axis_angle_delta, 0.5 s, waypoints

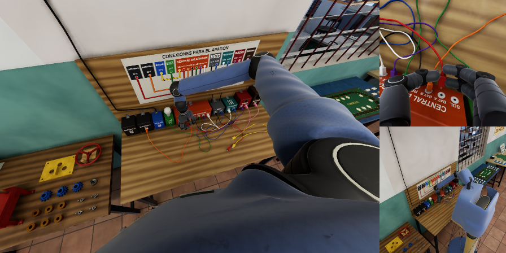R 682 -223 68, 2 -19 -98, -12 97 -19, 6, tips 0 -17 158, 15 8 160, -15 16 160. Base. Head -20 54. Camera 126 -31 878, 55 -20 -81, -34 -94 0

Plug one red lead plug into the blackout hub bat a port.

position: 3.0 1.0 -3.3; rotation: -0.60 -0.07 -0.80 11.3; gripper: 0.0; thumb: 0.0 1.1 -0.5; index: 0.0 -0.9 -0.5; middle: 0.0 -0.9 -0.4
